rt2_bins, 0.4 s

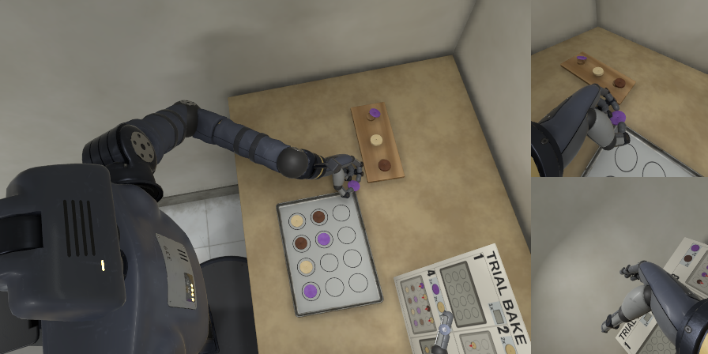R 556 -246 370, 81 56 17, 55 -83 11, 96, tips 15 -12 123, 21 106 124, 4 106 125, -13 107 122, -28 104 102. L 534 163 46, 32 -57 -75, -75 -64 17, 14, tips 17 -25 107, 17 -65 108, 6 -43 70, -10 -41 62, -22 -40 56. Camera 320 -185 1091, -1 40 -92, 95 -27 -12

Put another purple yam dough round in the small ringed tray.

0 128 128 128 128 128 128 0 128 128 128 128 128 128 128 128 128 128 128 128 128 128 128 82 68 123 151 120 82 223 128 128 128 128 128 128 128 128 128 128 128 128 128 128 128
